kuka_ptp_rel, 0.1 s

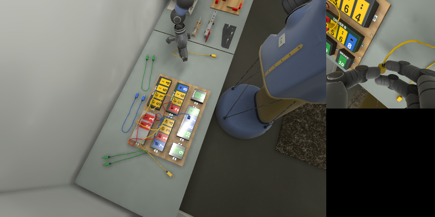R joints 122 34 -119 115 -52 31 -104, 657 -56 984, -16 30 -94, 12 -94 -32, 0, tips 0 -12 158, 15 18 163, -15 -1 157. Torso joints 604. Base. Camera 724 614 2005, 5 -32 -95, -100 -1 -5

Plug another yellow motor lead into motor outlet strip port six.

PTP_REL {A1 -0.03, A2 0.38, A3 0.28, A4 0.85, A5 1.82, A6 -3.88, A7 -3.74}
